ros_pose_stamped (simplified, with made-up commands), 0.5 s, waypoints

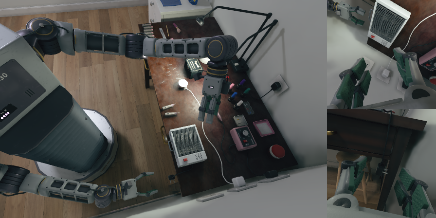R 672 55 644, 67 71 -24, 70 -70 -12, 70. L 732 343 1010, 31 -48 -82, 10 87 -48, 60. Camera 694 18 1549, -19 41 -89, 85 52 7
right_pose: {position: {x: 0.6724, y: 0.0547, z: 0.6444}, orientation: {x: -0.741, y: -0.268, z: -0.549, w: 0.278}}
right_gripper: {position: 0.0701}
left_pose: {position: {x: 0.7320, y: 0.3435, z: 1.0095}, orientation: {x: 0.008, y: 0.954, z: -0.251, w: 0.164}}
left_gripper: {position: 0.0601}

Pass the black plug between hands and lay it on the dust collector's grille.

right_pose: {position: {x: 0.6727, y: 0.0538, z: 0.6306}, orientation: {x: -0.741, y: -0.268, z: -0.549, w: 0.278}}
left_pose: {position: {x: 0.7322, y: 0.3440, z: 0.9955}, orientation: {x: 0.008, y: 0.954, z: -0.251, w: 0.164}}
